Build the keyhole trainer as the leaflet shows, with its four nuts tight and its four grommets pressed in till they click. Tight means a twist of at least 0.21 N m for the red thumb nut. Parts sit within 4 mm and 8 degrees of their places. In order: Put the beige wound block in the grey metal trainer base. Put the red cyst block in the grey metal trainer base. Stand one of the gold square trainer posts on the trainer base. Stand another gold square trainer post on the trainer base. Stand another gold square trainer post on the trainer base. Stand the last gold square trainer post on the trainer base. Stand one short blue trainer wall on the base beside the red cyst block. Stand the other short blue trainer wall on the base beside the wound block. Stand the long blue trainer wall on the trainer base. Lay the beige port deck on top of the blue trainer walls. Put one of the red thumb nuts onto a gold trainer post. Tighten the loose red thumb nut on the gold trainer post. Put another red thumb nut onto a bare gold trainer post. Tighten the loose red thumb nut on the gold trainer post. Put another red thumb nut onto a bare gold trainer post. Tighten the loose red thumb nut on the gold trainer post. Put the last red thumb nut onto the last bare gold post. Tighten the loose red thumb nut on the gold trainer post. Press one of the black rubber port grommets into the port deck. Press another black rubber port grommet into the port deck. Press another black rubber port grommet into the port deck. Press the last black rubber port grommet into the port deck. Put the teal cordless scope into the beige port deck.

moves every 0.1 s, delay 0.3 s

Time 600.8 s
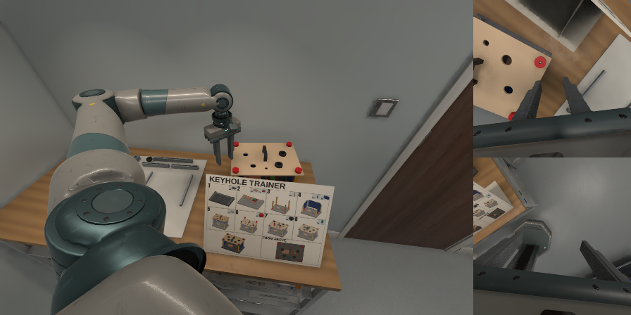C541 R616557259500600500567500426128e638505178 L483629395501600500419501442047e400556366 E547541

L427518495500499500500e461479458
L427518495e465479459
L427519495500499500500
L427519496
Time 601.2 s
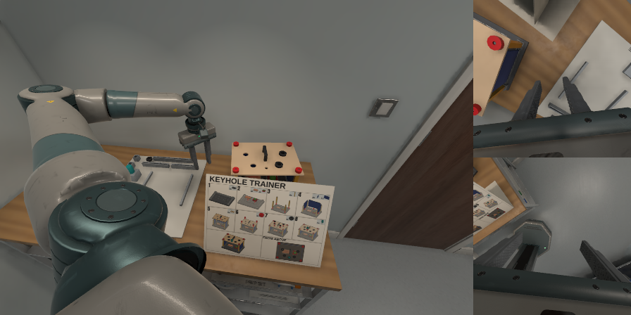C541 R616557259500600500567500426128e638504178 L460634395500600500419500441047e385548353 E547541

L427520496
L427520495500499501500
L428520495
L428521495e486492474
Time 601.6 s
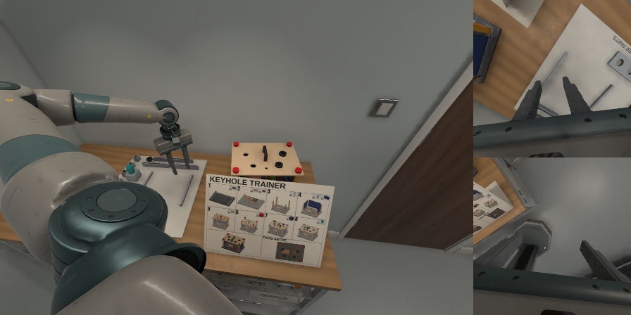C541 R616557259500600500567500426128e639505178 L437641394501600500420500440047e376542340 E547541

L427521495500499500500
L427521496
L427521496501498500500
L428521496
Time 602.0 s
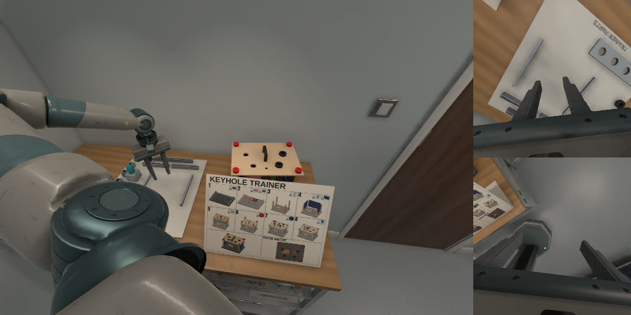C541 R616557259500600500567500426128e639505178 L414648393500600500420500440047e371538332 E547541

L428521495e493507488
L428522495e493512489
L428522495500499501500e494517492
L428522496e495521495
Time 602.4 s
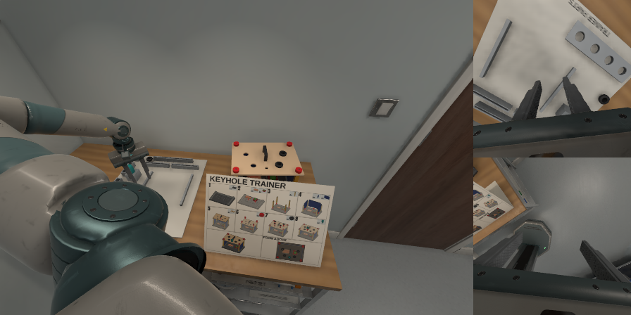C541 R616557259500600500567500426128e639505178 L391655392501600500421501438047e368538326 E547541

L430521496
L434520496
L444517496
L457513497
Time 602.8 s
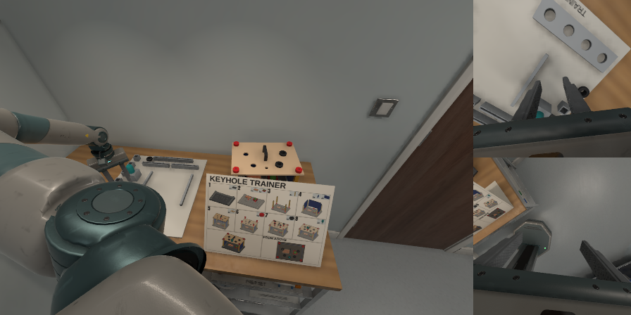C541 R616556259500600500567500426128e639504178 L368662392501600500422501438047e366544324 E547541

L473508498
hold
hold
hold
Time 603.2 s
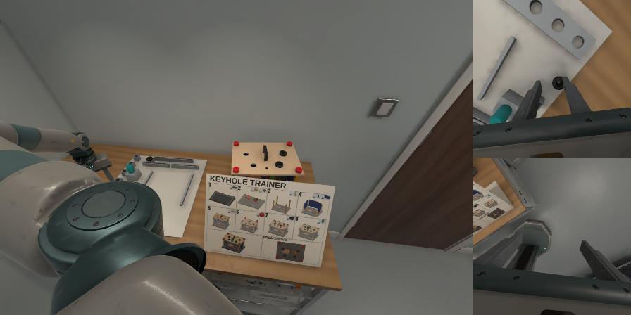C541 R616556259500600500567500426128e639504178 L351668391501600500422500438047e366550324 E547541

hold
hold
L500504498
L500509498501500501500
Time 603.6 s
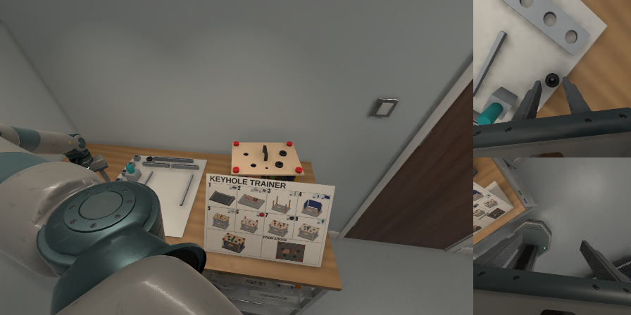C541 R616556259500600500567500426128e639504178 L348669391500600500422500438047e366551325 E547541

L500512498
L500512498
L500509499
L500506499
hold
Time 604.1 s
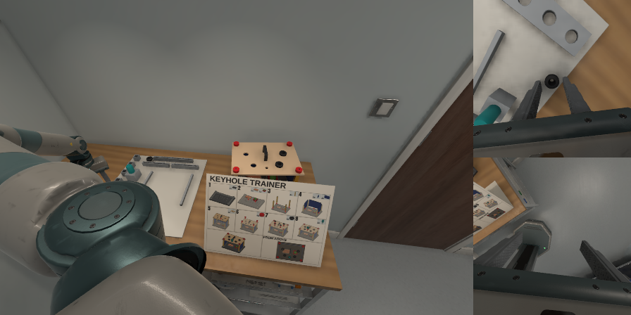C541 R616556259500600500567500426128e639504178 L348672391499600500422500438047e367552326 E547541

hold
hold
L500499498500500500460
L500499499500500500460
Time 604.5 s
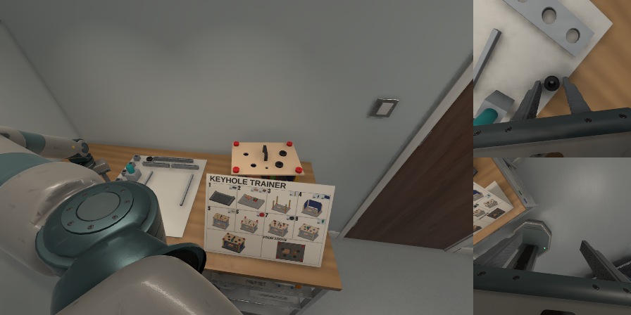C541 R616556259500600500567500426128e639504178 L348674391499600500422500438047e367553326 E547541

L500499499500500500460
L500499499500500500490
L500499499500500500490
L500499498500500500490
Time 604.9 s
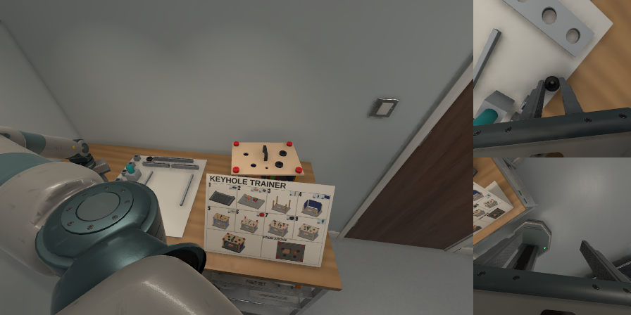C541 R616556259500600500567500426128e639504178 L348674391499600500422500438028e367553326 E547541

L500499498500500500490
hold
hold
hold
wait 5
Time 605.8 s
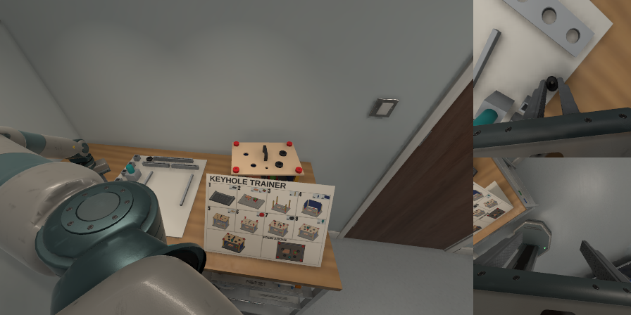C541 R616556259500600500567500426128e639504178 L348674390499600500422500438024e367553326 E547541

hold
L500489498
L502480499
L512471500
L526468503e498477492
L542468505
L554469508
L562472509500500499500
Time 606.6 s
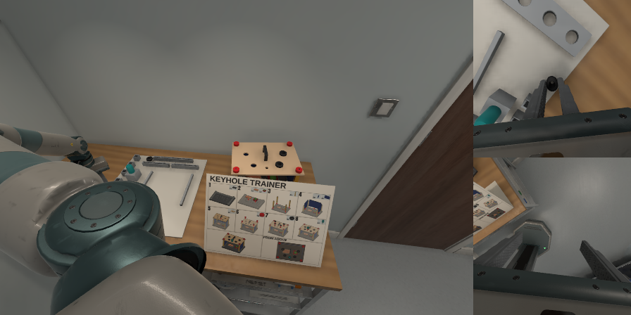C541 R616556259500600500567500426128e639504178 L350669391499600500422499438024e366548324 E547541

L565474510
L567476510e507486511
L568477509e507491512
L569478509e508494514
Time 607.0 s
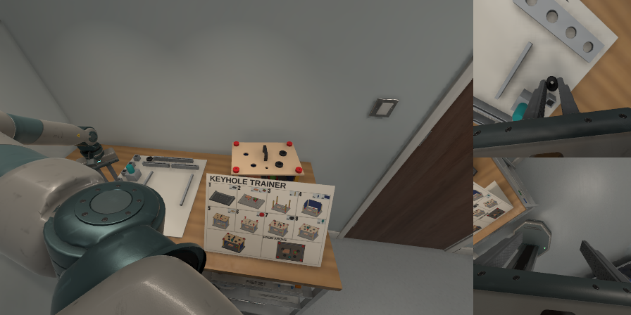C541 R616556259500600500567500426128e639504178 L367659393499600500422499438024e367540325 E547541

L568479509e509496516
L569480510e510501519
L569480510
L569481510
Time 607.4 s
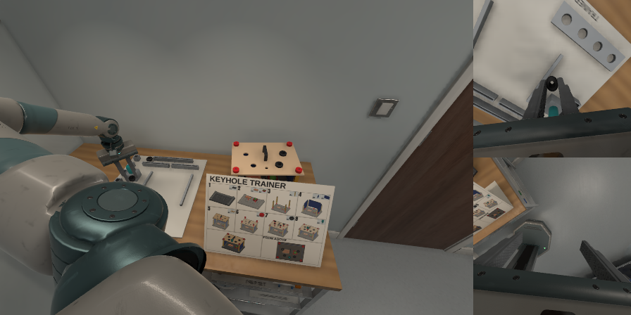C541 R616557259500600500567500426128e639504178 L389652397499600500422500438024e370537329 E547541

L568481510
L569482509
L569482509
L569482509500499500500
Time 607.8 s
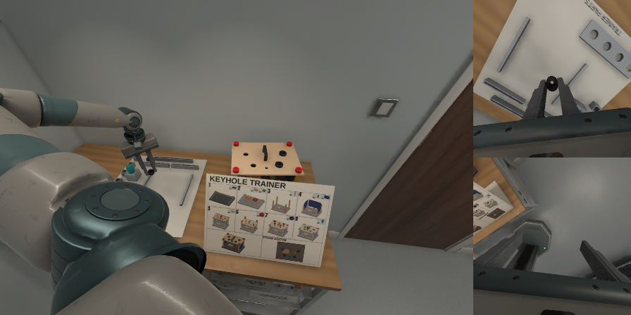C541 R616556259500600500567500426128e639504178 L411646400499600500422500438024e374538337 E547541

L569482510
L570483510
L570483510
L569484510
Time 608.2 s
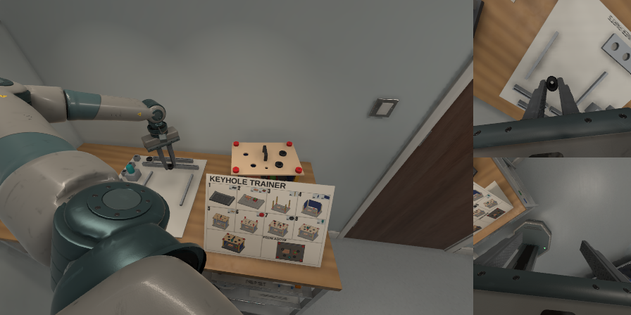C541 R616556259500600500567500426128e638504178 L433641404499600500422500437024e380543347 E547541

L569484510
L569484510
L570485510
L570486509
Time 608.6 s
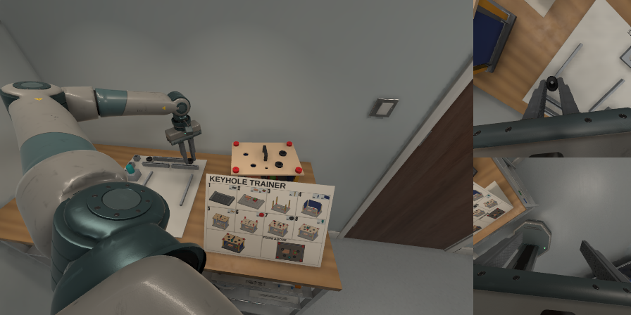C541 R616556259500600500567500426128e638504178 L455636407499600500423499437024e390550358 E547541

L570486510e554520536
L571488510e558517534
L571488510e562516532
L568491509e561514528
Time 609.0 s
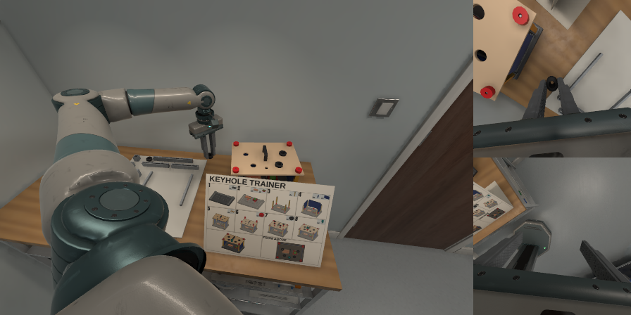C541 R616556259500600500567500426128e638504178 L477632411499600500423499437024e406559370 E547541

L564495508e558514523
L552501507
L539506504
L522506502
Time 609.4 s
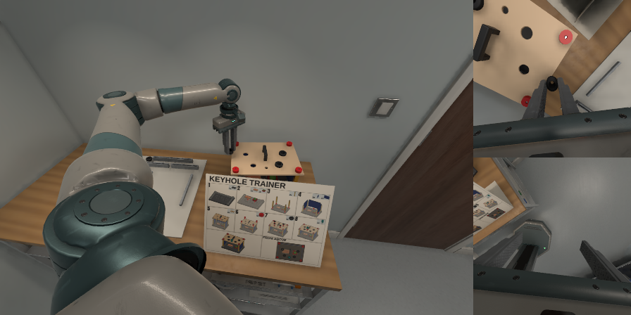C541 R616556259500600500567500426128e638504178 L499629414499600500423499437024e424563379 E547541

hold
hold
L501499499
hold
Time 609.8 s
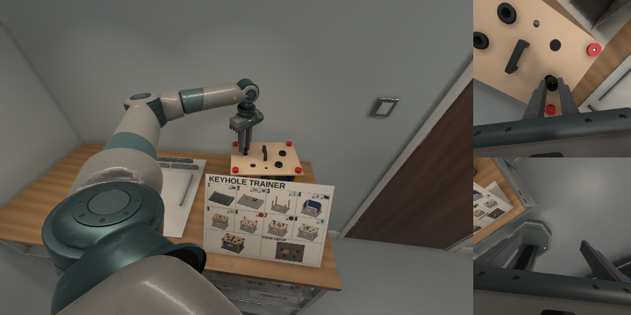C541 R616556259500600500567500426128e638504177 L511630416499600500423499437024e433566382 E547541

hold
hold
hold
L499500499
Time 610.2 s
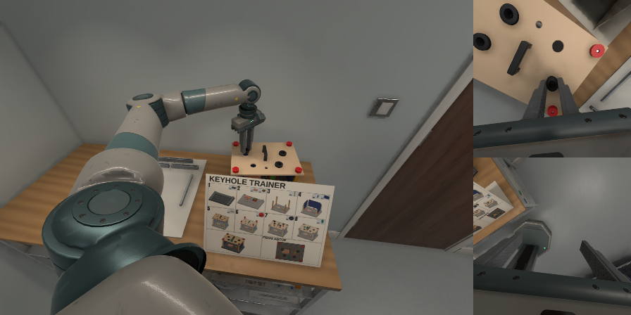C541 R616556259500600500567500426128e638504178 L512631416499600500423500437024e434566382 E547541

L498502500
L498505500500500499500
L499507500
L499508499
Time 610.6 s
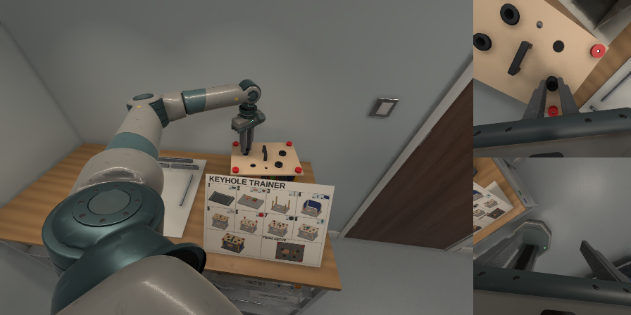C541 R616556259500600500567500426128e638504178 L511631416499600500422500437024e433566382 E547541

L500508499
L500509499
L500510499
L500511498
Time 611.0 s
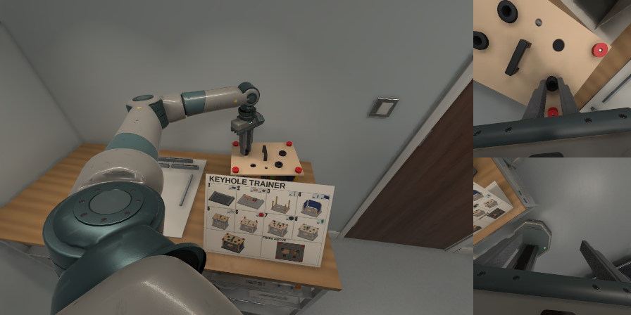C541 R616556259500600500567500426128e638504178 L511634417500600500423500437024e433567382 E547541

L499512498500500500490
L499514498500500500490
L499516498499500501490
L500516498499500501490
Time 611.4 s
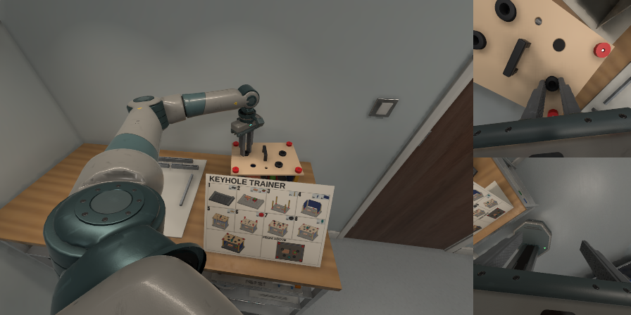C541 R616556259500600500567500426128e638504178 L512635417501600501423501437029e433567382 E547541

L500515498499500501490
hold
hold
hold
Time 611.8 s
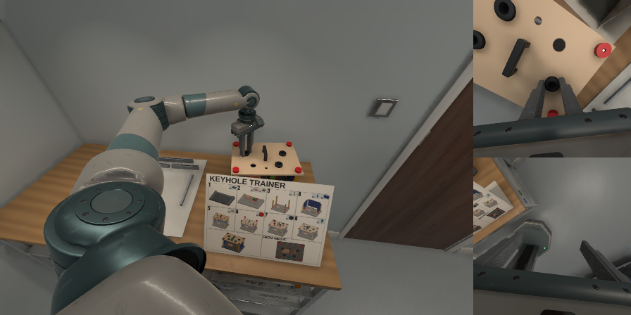C541 R616557259500600500567500426128e638504179 L512636418500600501423501437032e434568383 E547541

hold
L499508498
L499504498
L499500498
L500497498
L500496498
hold
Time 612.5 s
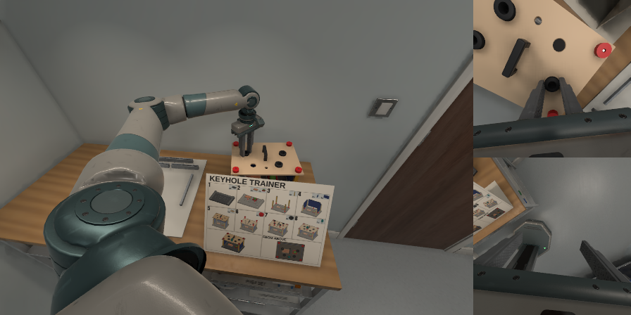C541 R616557259500600500567500426128e638504178 L511636417500600501423500437032e433568382 E547541

hold
hold
L500496498500500500512
hold
hold
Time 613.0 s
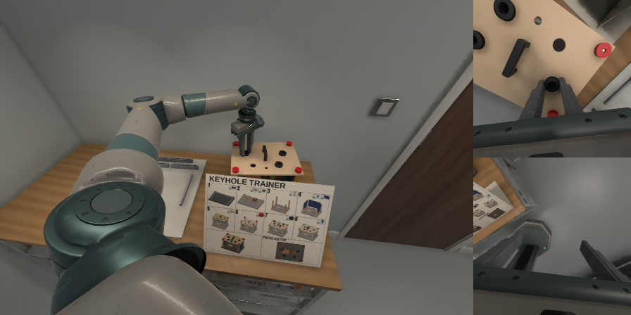C541 R616556259500600500567500426128e638504177 L511636416500600501423500437032e433567381 E547541

hold
hold
hold
hold
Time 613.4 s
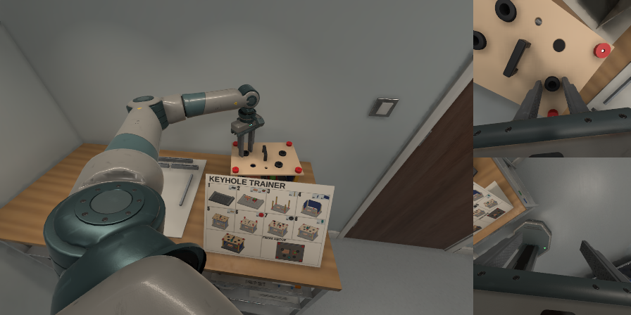C541 R616556259500600500567500426128e638504178 L511635417500600501423501437044e433567382 E547541

L499496499
L499492499
L500485499
L500480498
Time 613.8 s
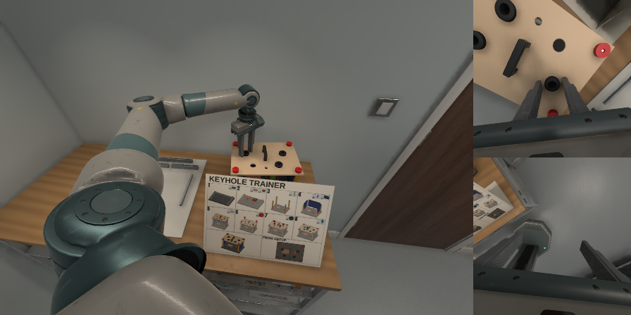C541 R616556259500600500567500426128e638504177 L511635417500600500423500437044e433567382 E547541

L500479498
L500481498
L500484499
L499486499
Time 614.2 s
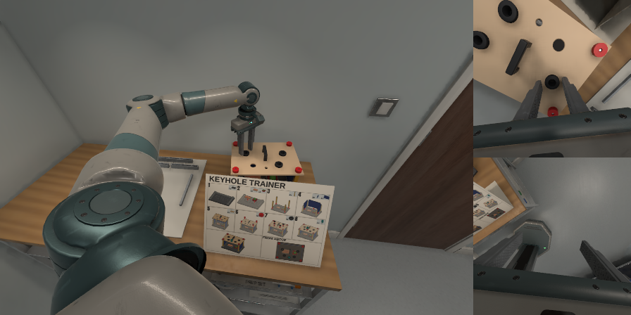C541 R616556259500600500567500426128e638504178 L511631417500600500423500437044e433566382 E547541

L499490499
hold
hold
hold
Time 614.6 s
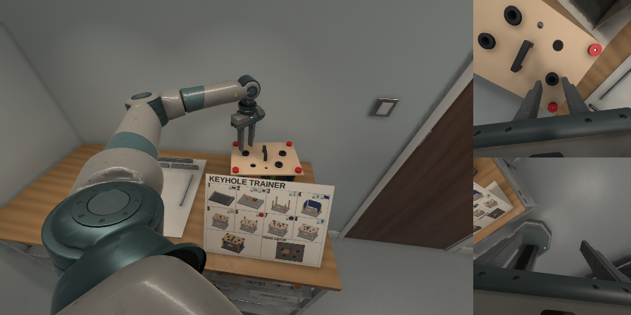C541 R616556259500600500567500426128e638504178 L511626417500600500423500437044e433564382 E547541

L500498499
hold
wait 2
B497503499
B490510495
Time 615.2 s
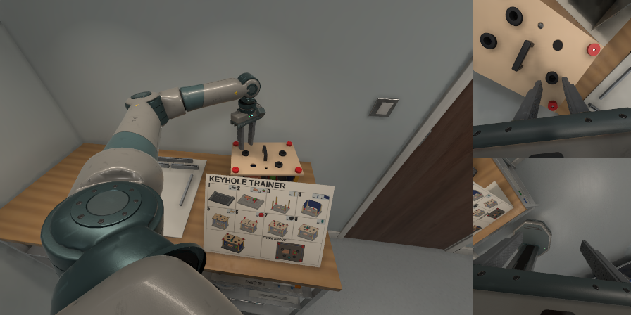C541 R616556259500600500567500426128e638504178 L511625417500600500423500437044e433564382 E547541

B480521490
B471531486
B464538483
B461541481
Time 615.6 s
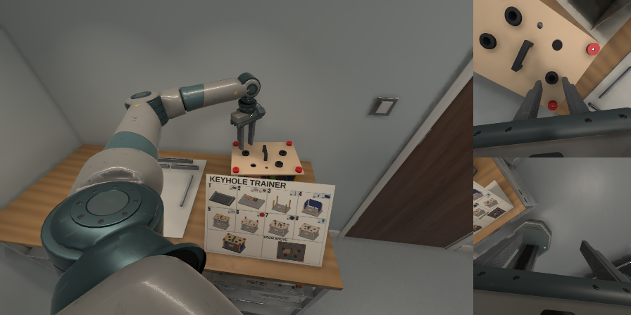C541 R615557258499600500567501426128e635504177 L510625416499600500423500437044e430564382 E547541

B461541481
B466536483
B473529487
B482519491
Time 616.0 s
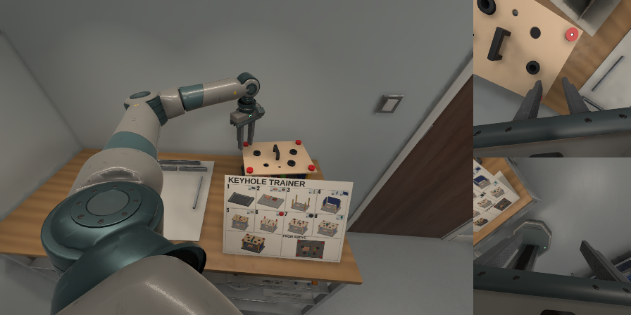C541 R616556259500600500567500426128e639504178 L511625417500600501423501437044e434564382 E547541

B492508495
hold
hold
hold
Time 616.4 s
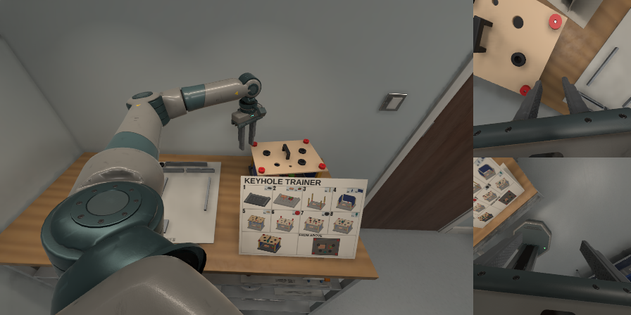C541 R617556259500600500567500426128e640505177 L513625417500600500423500437044e436564382 E547541

hold
hold
hold
hold
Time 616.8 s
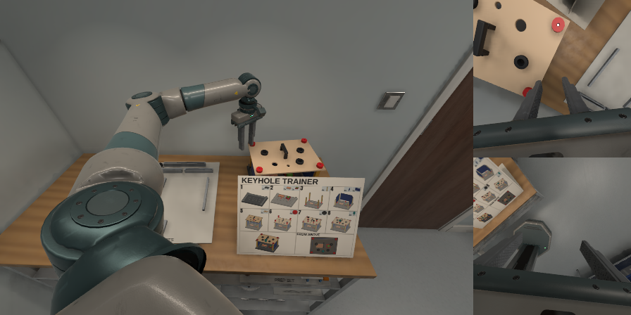C541 R616557259499600500567500426128e637504178 L511625417500600500423500437044e432564382 E547541

hold
hold
hold
hold
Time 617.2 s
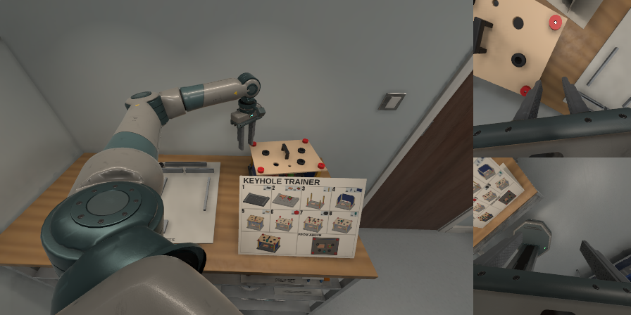C541 R616556259500600500567500426128e638504178 L511625417500600500423500437044e433564382 E547541

hold
L490502500500499500495
L480506502500497500500
L465512505500492500500
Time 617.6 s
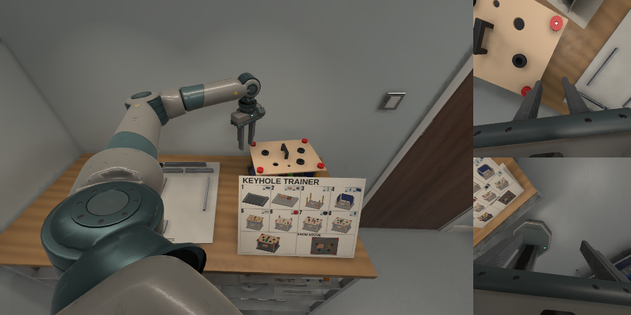C541 R616556259500600500567500426128e638504178 L511625417500600500423500437044e433564382 E547541

L452517508500485500500
L441521510500478500500
L435522510500472500500
L433523511500469500500
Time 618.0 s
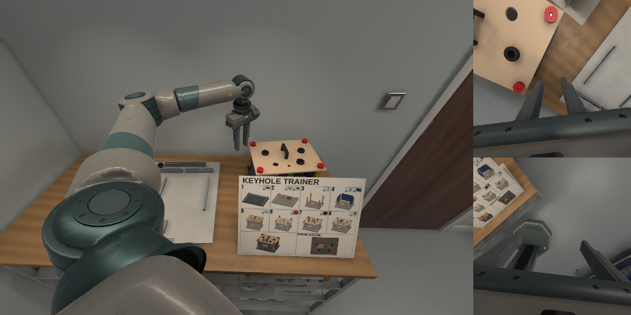C541 R616556259500600500567500426128e638504178 L502629418500600500428500431039e426564380 E547541

L432524511500467500500
L432524511500466500500
L432524511500466500500
L432523511500466500500
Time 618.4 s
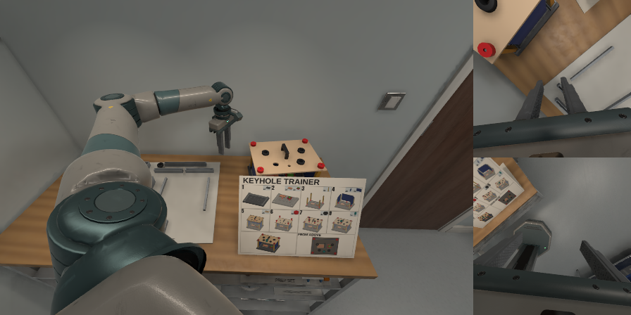C541 R616556259500600500567500426128e638504178 L482637423500600500453500412039e412562374 E547541

L432523511501466500500
L431523511501466500500
L431524511501466500500
L431524511500467500500
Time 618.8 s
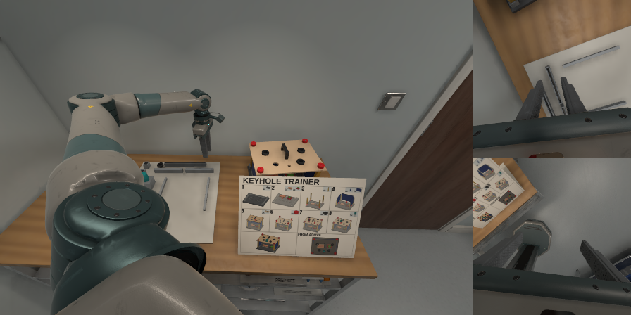C541 R616556259500600500567500426128e638504178 L460645427500600499490500401039e402559367 E547541

L432523512500467500500
L432523512500467500500
L432523512501466501500
L431523511501467501500
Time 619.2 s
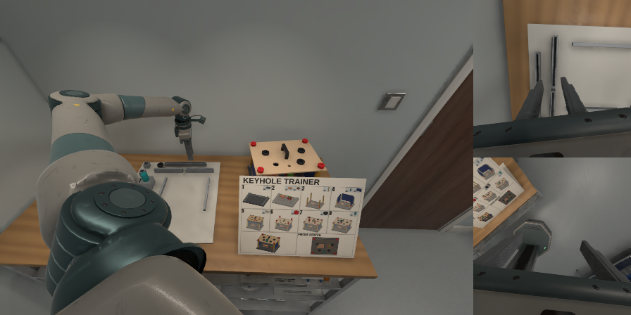C541 R616556259500600500567500426128e638504178 L439653431501600499527499404039e396556363 E547541

L432523511501469501500
L434523511501475500500
L438521510501483500500
L447518509501490501500
